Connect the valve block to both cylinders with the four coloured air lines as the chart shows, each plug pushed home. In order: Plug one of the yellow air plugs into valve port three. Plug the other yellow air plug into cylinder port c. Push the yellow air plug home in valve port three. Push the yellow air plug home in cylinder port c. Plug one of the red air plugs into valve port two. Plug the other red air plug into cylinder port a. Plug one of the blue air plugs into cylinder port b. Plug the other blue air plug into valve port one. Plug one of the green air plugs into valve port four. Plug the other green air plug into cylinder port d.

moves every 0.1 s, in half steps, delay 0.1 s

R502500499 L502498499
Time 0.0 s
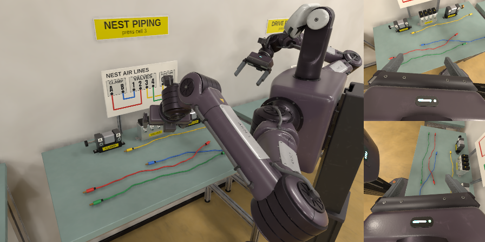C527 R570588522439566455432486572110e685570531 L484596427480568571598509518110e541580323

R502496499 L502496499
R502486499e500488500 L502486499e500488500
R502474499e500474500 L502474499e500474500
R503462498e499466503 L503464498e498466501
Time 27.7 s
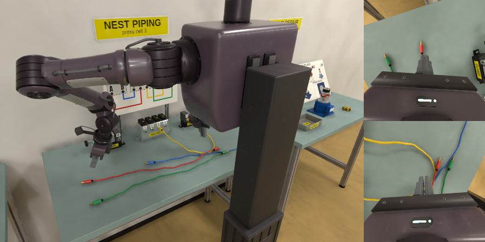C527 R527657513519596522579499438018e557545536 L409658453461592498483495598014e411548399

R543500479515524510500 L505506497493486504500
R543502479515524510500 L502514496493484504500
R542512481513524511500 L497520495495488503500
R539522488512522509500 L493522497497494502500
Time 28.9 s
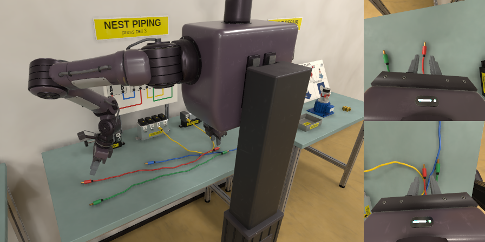C527 R540663509516593533559518422027e558553536 L408664452460591488471500596027e411552408

R504522507 L491520496
R506532510500504500500e501512497 L490528495
R507536512e503514498 L488532496
R509534511500502500500e516524500 L488532496
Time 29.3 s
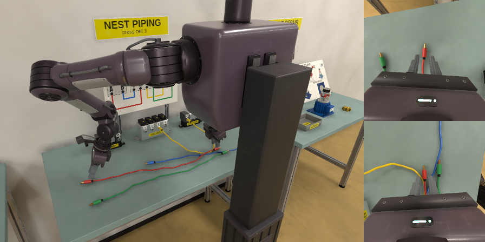C527 R541670511517593533558518420019e559556535 L405670451460591488471500596027e412555409

R511530510e528532500 L490528495500500500500
R507524508e529528501 L492522495
R506518506e521520499 L493516497
R505510504e512510500 L496508498
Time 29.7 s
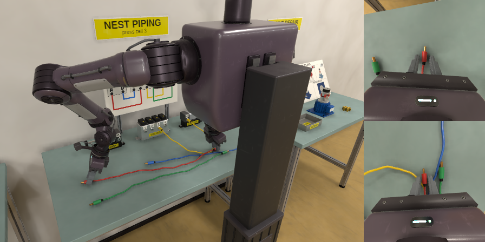C527 R542675512517593532557517420019e564562536 L402676450460591488471500596027e412557410

hold
hold
R505508504500500500481 L504498502500500500473
hold
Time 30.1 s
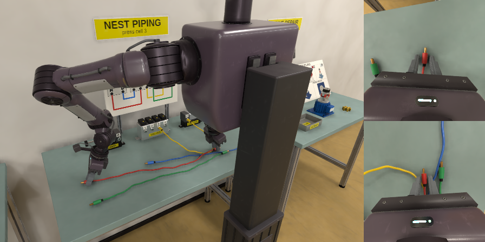C527 R542675512517593532558516420019e565562536 L402676450460591488471500596027e412557410

hold
hold
hold
hold
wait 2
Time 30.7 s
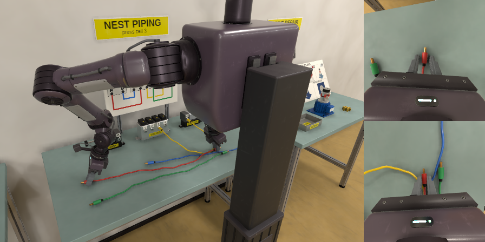C527 R542675512518593531558516420012e565562536 L402676450460591488471500596027e412557410

hold
hold
hold
hold
R503506505503500501510
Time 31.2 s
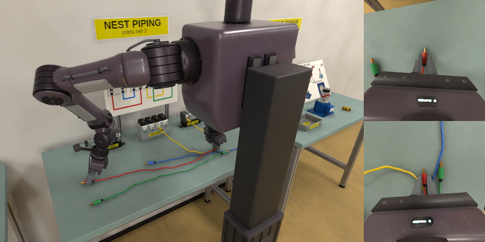C527 R542675512518593531558516420012e565562536 L402676450460591488471500596012e412557410

R503506505503500501507
hold
hold
hold
hold
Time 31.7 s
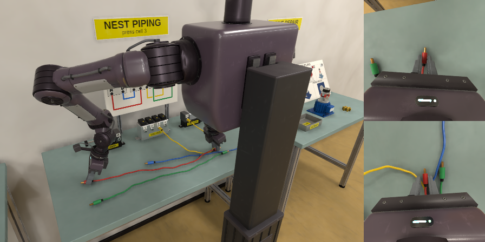C527 R542675513517593532558517420019e565562536 L402676450460591488471500596012e412557410

R506502499
R504492495
R500474488
R491454482
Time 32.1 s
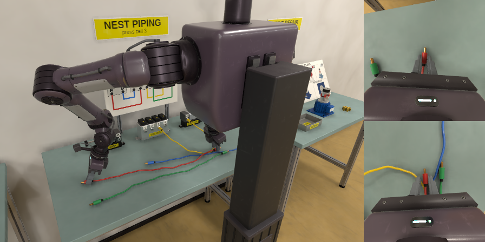C527 R542673512517593532557517420019e564561536 L402676450460591488471500596012e412557410

R480448475500502500508 L496494493
R466456467498504497500e441474487 L485490483500498500500
R450472460497504495500e406466473 L470484469500494500500
R437490458498506492500e392464460 L452478456500492500500
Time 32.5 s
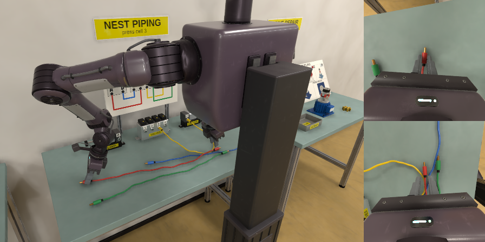C527 R536664506519593531556515419020e552555533 L400675448460591487470500595012e412555406

R434500456495506491500e399474449 L441478449500492500500
R432502457494506490500e414484447 L439486446500492500500e502492450
R433504459495506491500e431500448 L439492446499492503500
R433504459495506491500e443512448 L438494444499492503500
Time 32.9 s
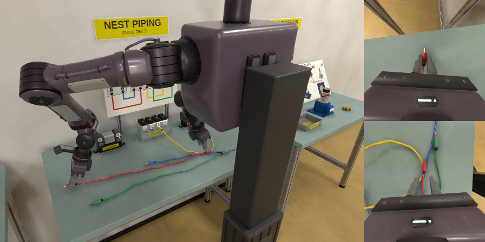C527 R520664497527592527553509416027e532552522 L386672436461591485464500593012e412552395

R438504460495506491500 L440496447500494500500
R444504466494506494500 L443498448500494500500
R458502474495504496500 L451498455
R472500482 L467496469501496502500
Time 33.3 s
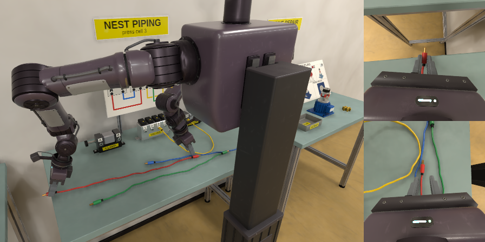C527 R506664489534592521550502413027e524556512 L372672425462591482459500591012e413551388

R487500489 L482496483
R498500497500500500500 L496496493
hold
hold
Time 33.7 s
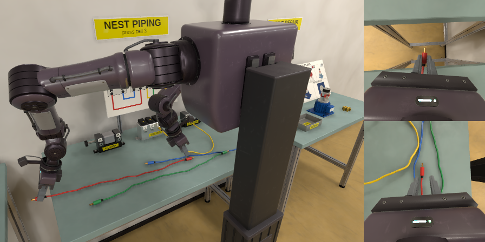C527 R503665487535591521549501413027e522556510 L368671422461591482458500591012e413551387

hold
R507514508500508500492 Le498496515
R511530514499514498500
R513538518499514498500 L503498501500500500500
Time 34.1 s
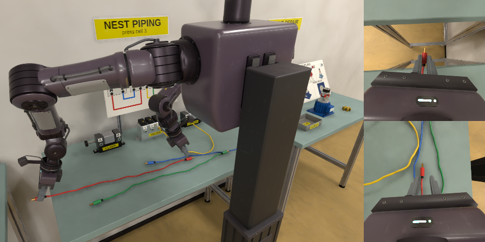C527 R503667488536591519546501411027e523558510 L368671422461591482458500591012e413550388

R517538516498512501500
R516532511
R513526506
R510514501
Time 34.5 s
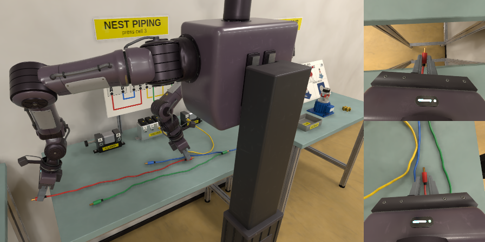C527 R506675491537591516540500408019e525563511 L368671422462591482458500591012e413550388

R504504500
hold
R502498499500500500481
hold
hold
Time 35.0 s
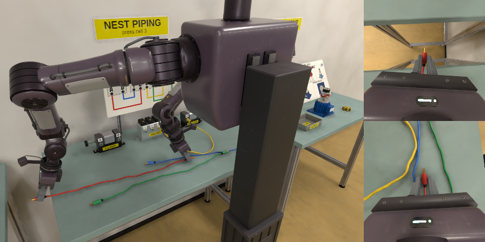C527 R507676491537591516540500408019e525563511 L368671422462591482458500591012e413550388

hold
hold
hold
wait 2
R495486508501492502500 L508488509500506500500
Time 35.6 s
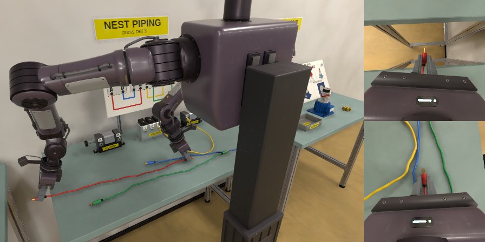C527 R507676491537591516540500408012e525563511 L368671422462591482458500591012e413550388

R489468516502484503500 L515478521502512499500
R481452523500476504500 L521466534503518498500
R477446528501468506500 L530458545504524500500
R475446529503464505500 L534456552506528499500
